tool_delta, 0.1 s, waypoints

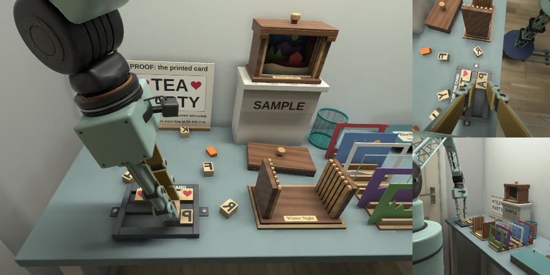R -59 394 306, 28 96 1, 4 0 -100, 33. Camera 471, 3 60 80, 100 -5 0

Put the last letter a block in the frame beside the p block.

R494502519500500499467
